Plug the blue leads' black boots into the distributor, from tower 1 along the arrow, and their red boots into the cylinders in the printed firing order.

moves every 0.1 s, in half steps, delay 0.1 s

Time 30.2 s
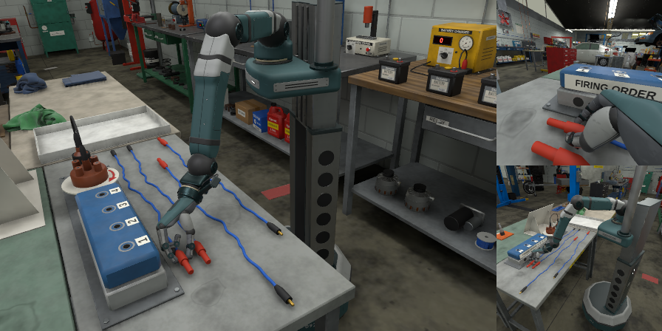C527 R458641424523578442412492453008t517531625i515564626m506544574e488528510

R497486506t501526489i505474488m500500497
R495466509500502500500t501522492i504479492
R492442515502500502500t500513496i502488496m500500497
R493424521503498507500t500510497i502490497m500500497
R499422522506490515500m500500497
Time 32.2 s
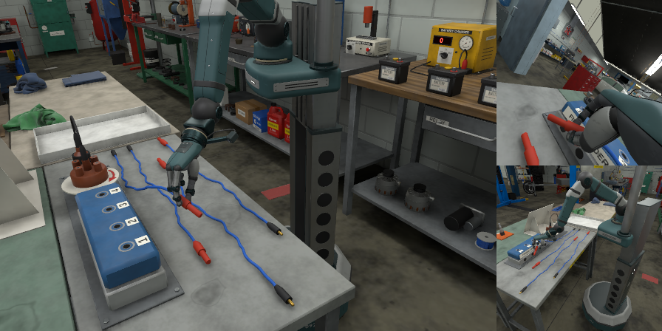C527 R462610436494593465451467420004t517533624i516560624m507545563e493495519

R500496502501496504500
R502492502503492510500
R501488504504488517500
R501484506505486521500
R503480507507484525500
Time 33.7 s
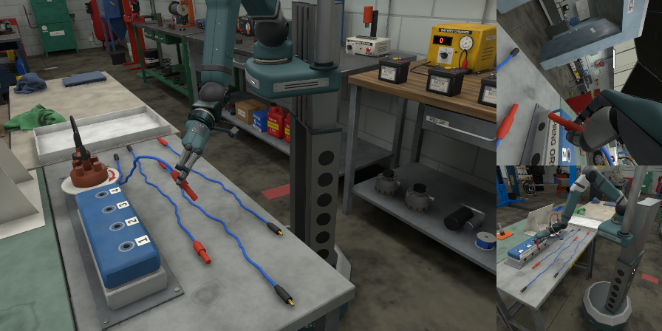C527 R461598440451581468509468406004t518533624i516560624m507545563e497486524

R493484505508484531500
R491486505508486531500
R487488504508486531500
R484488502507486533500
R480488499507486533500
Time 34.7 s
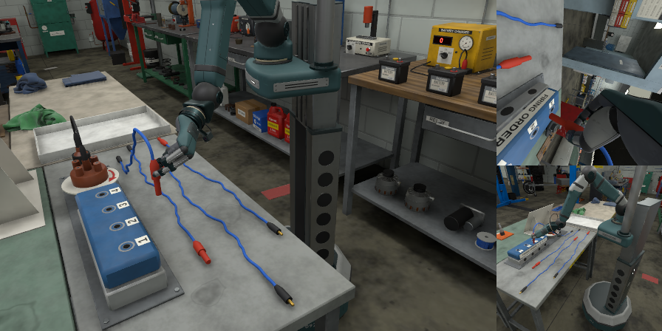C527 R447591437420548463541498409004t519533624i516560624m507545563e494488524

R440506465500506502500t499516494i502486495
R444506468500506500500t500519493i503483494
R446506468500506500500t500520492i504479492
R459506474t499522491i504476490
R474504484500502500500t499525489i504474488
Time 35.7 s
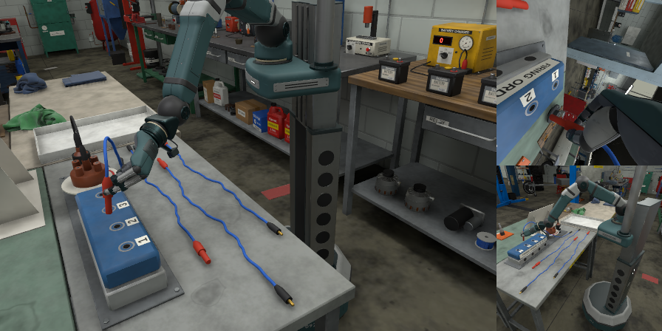C527 R425594425417545468535500406002t519535623i516560624m507545562e486501519

Rt498509497
hold
hold
hold
hold
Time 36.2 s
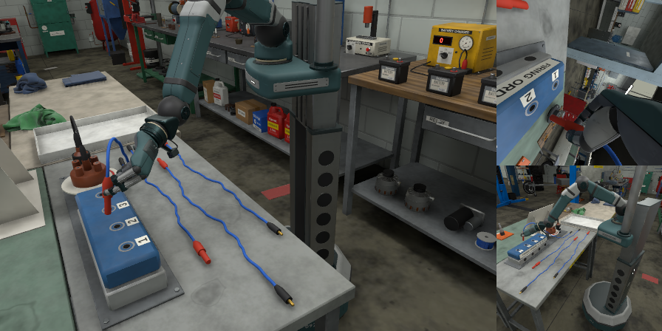C527 R426594425417545468535500407004t519534623i516561624m507545562e486501519

hold
hold
R500502500505500497500
R500504500507500493500
R498508500512502490500t498511496i502488496m500500501
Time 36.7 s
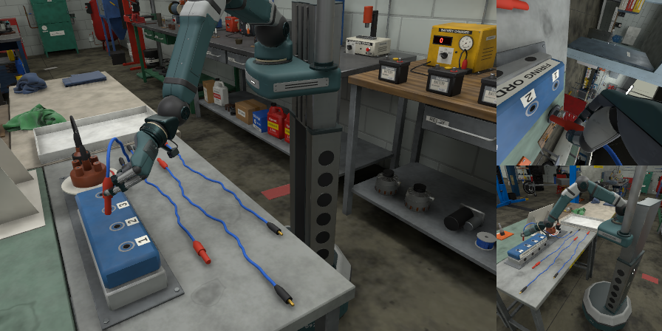C527 R426594425417547469535501406004t519534623i516561624m507545562e486501519

R498512502516502488500t498510497i502489497
R500516502516502486500
R500518500516502486500
R500518500511502492500
R500518500
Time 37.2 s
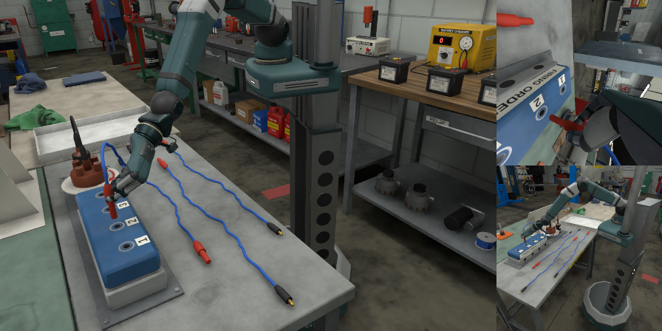C527 R425598425422559477534509406004t518534623i516561625m507545563e486502519

R500514500502500498500
R500506500
hold
hold
R500500500
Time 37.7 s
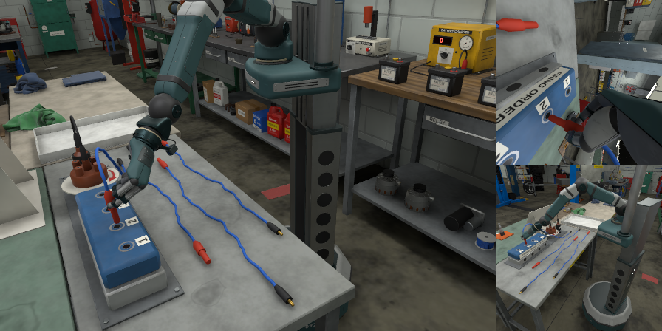C527 R425601425424561479534511407006t518532624i516562625m507545563e485504518

hold
hold
hold
hold
Rt497512496
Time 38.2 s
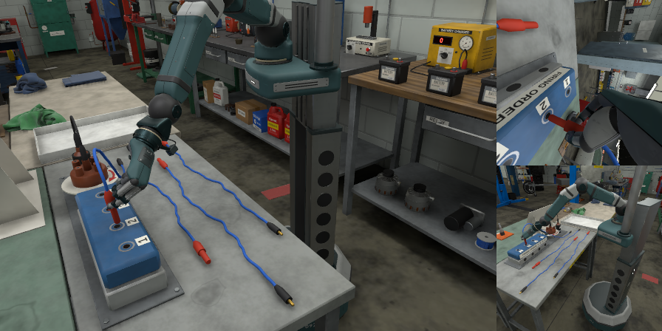C527 R426601425424561479534511407006t518532624i516562625m507545563e485504518

hold
hold
R498502500
R496506497
R496510497
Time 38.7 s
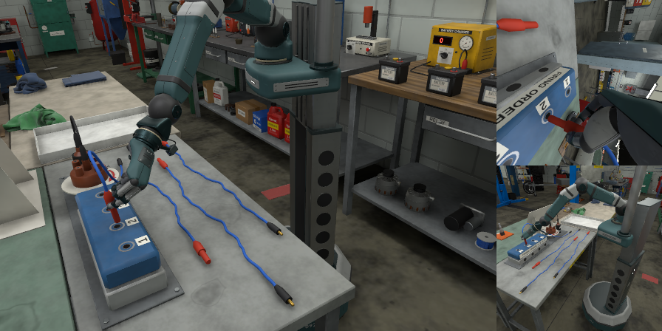C527 R425602425424561479534511407007t517532624i516562625m507545563e485504518

R498510500
R500510500
R500510500
R500508500
Rt500514495i502486495
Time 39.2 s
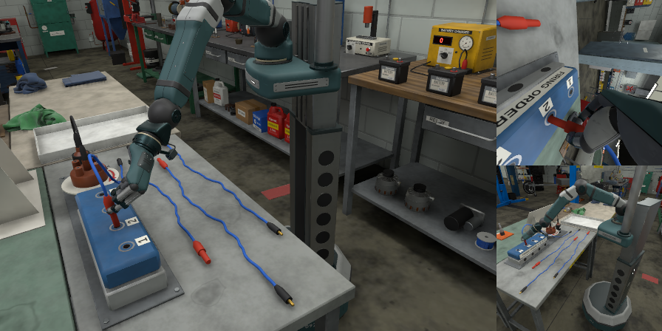C527 R425604424423561479534511407007t516532624i516562625m507545563e485506517

Rt502517494i503483494
Rt502520493i504480492
R500504502t503524491i505476490
R500496502t503526489i505473488
R499490504t502528488i500472487
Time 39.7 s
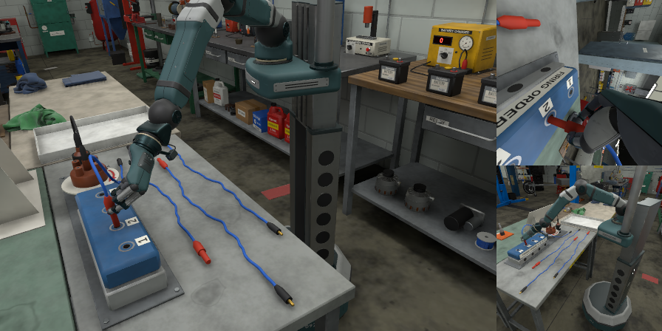C527 R425604424423561479534511407006t516532624i520562625m507545563e485506517

R498486502t504525490i493476489
R500490502t507522492i501478491
Rt506515495i500485494m500500499
R500498500t505512497i498488496
Ri499488496
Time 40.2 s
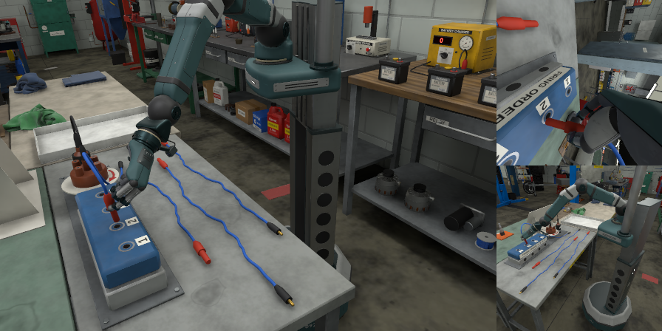C527 R425602424423561479534511407006t516532624i518562625m507545563e485505518

Rt501512496
hold
hold
hold
hold
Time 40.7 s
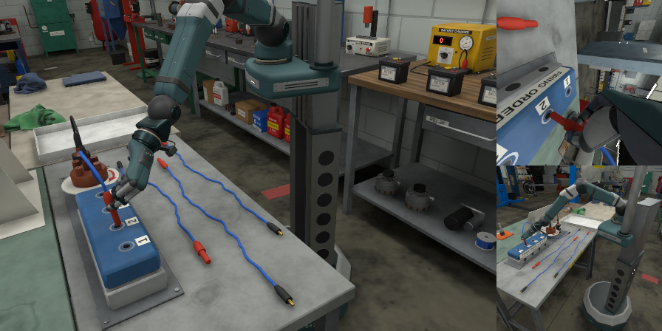C527 R425602424424561479534511407006t520532624i515562625m507545562e485504518

hold
Rt499512496m500500501
R498498502
R495500505500502500500
R491502507
R493502505t498512496
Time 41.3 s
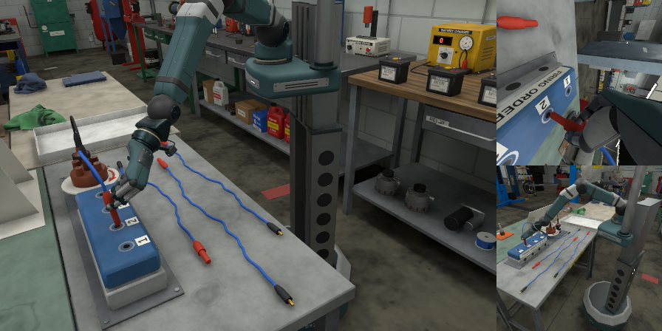C527 R425602424424561480534511407006t519532624i515562625m507545563e485504518

R498502502
R500506502
R500510502
R498510500
R498510500
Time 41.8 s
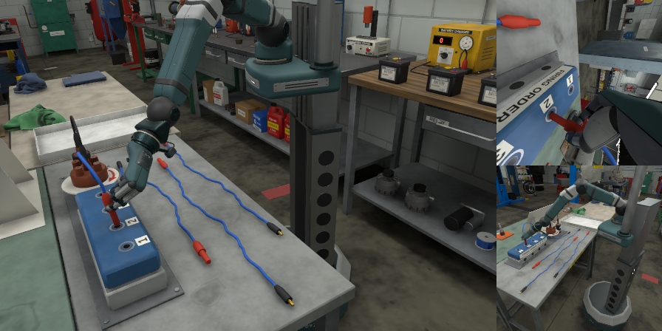C527 R424603425423561480533511406006t518532624i515562625m507545563e484505518

R500508502
Rt501515496i503484495
Rt501518494i503481493
Rt502521493i504478492
Rt502523491i505476490
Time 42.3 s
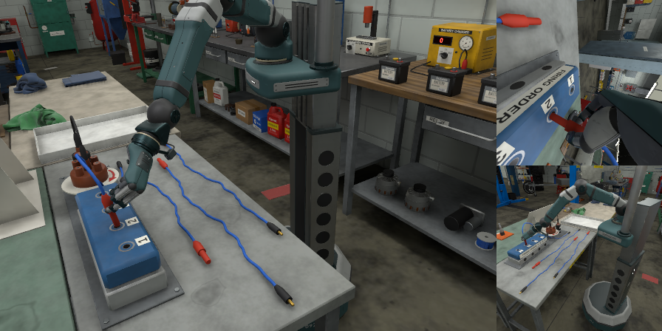C527 R424604425423561480533511406006t517532624i515562625m507545563e484506518

Rt503527488i506472487
R500500502i502471486
R497494506t502528488
R498486502t504525490i503475489
R500488502t502518494i503483494m500500499
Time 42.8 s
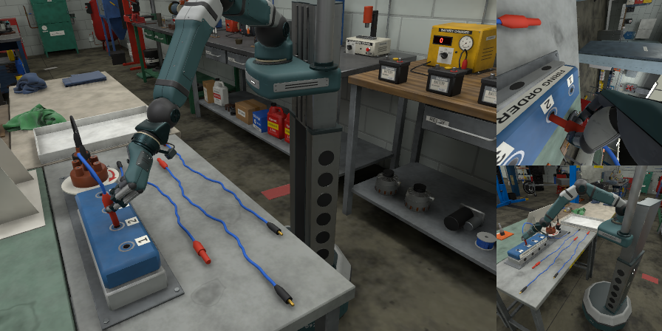C527 R424603425423561480533511406006t517532624i515562625m507545563e484505518

Rt501512497i502489497
hold
R500500500i502488496
Rt500512496
hold
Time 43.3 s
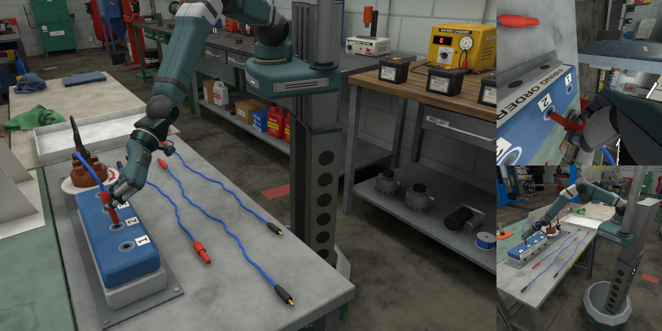C527 R424602425423561480533511406006t518532624i516563625m507545562e484504519

hold
hold
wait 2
R502502498499496506500
R507506497500492512500
R506510499501494510500
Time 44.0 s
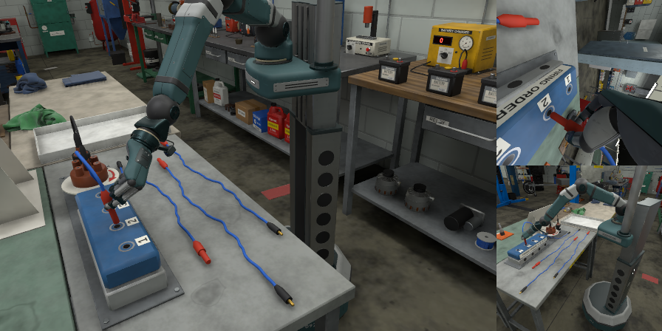C527 R424602425423561480534511406006t518532624i515562625m507545562e485505518

R502510500
R500510500500500502500
R500512500
R500508500
R500502500500500500500
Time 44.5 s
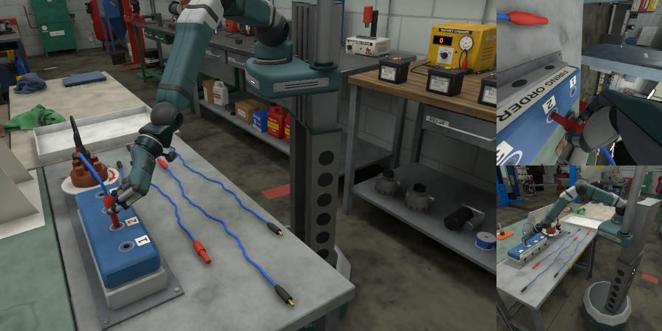C527 R425605424421556477536513408006t518532624i515562625m507545562e485507517

hold
hold
R504502501t499515495i503484495m500500501
R506506503t499516495i503483494
R506512503t499517495i503482494
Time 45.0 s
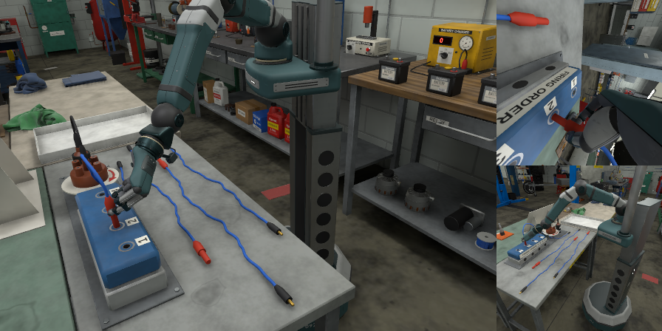C527 R425606424421556476537513408006t518532624i516562625m507545562e485507517

R502518502
R500522502
R499524504t500519493i503480492
R501528506t502523491i504476490
R499528504t503526489i505472488
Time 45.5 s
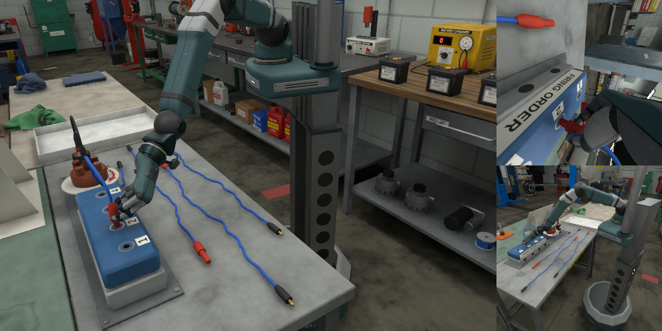C527 R426610425421556476537512408006t516532624i515562625m507545563e484510516

R499534506t504530487i506469486
R499540506t505533484i507466482
R497540504t504536482i508463480
R499534504
R499528506
